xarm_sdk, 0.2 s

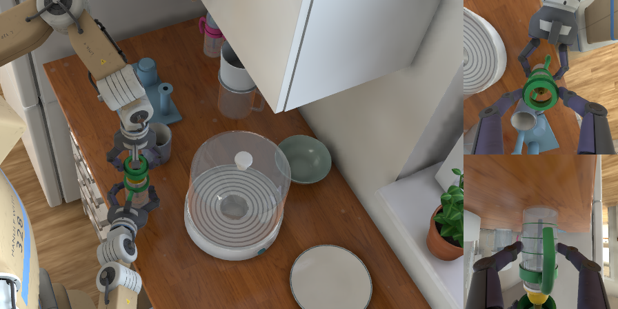R 403 117 63, 43 82 -38, -89 46 0, 52, tips 0 -37 146, 0 32 146. L 405 115 166, -1 0 -100, -97 24 1, 52, tips 0 35 146, 0 -34 146. Base. Camera 181 -718 1537, 27 48 -83, 93 -37 9
right.set_servo_cartesian([402.5, 116.9, 62.8, 179.7, 67.7, -117.8])
right.set_gripper_position(351)
right.move_thumb(0.0, -36.9, 145.7)
right.move_index(0.0, 31.7, 146.2)
left.set_servo_cartesian([405.3, 115.5, 166.1, 179.6, -0.1, -103.7])
left.set_gripper_position(354)
left.move_thumb(0.0, 34.6, 145.6)
left.move_index(0.0, -34.5, 146.3)
base.move(0.0, 0.0, 0.0)

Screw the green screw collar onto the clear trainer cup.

right.set_servo_cartesian([402.6, 117.0, 62.4, 179.7, 67.6, -117.8])
right.set_gripper_position(251)
right.move_thumb(0.0, -18.4, 141.8)
right.move_index(0.0, 7.1, 139.7)
left.set_servo_cartesian([404.5, 116.6, 160.3, 179.8, -0.1, -103.8])
left.set_gripper_position(254)
left.move_thumb(0.0, 15.3, 140.8)
left.move_index(0.0, -7.6, 138.4)
base.move(0.1, -0.1, 0.0)
